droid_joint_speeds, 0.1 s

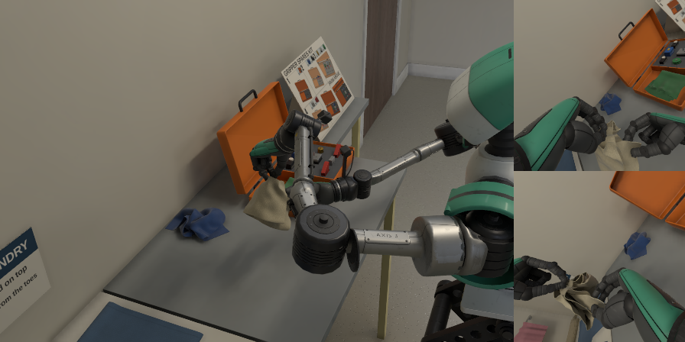R joints 48 53 -69 114 138 17 27, 525 -12 1005, 23 96 14, 95 -19 -25, 9, tips 15 36 123, 24 61 124, 6 59 124, -10 40 66, -21 39 59. L joints 102 32 -82 100 65 -72 51, 556 4 1085, 8 -3 -100, -94 34 -9, 0, tips 16 -44 122, 23 -53 124, 6 -56 124, -10 -43 56, -22 -42 51. Torso joints 258. Base. Camera 23 1115 1838, 39 -76 -51, -90 -42 -6

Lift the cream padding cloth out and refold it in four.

[0.00, 0.00, 0.00, 0.00, 0.00, 0.00, 0.00, 0.93, 0.000, 0.000, 0.000, 0.000, 0.000, 0.000, 0.000, 0.000, 0.000, 0.000, 0.000, 0.000, 0.000, 0.000, 0.000, 0.00, 0.00, 0.00, 0.00, 0.00, 0.00, 0.00, 1.00, 0.000, 0.000, 0.000, 0.000, 0.000, 0.000, 0.000, 0.000, 0.000, 0.000, 0.000, 0.000, 0.000, 0.000, 0.000, 0.000, 0.000, 0.000, 0.00]
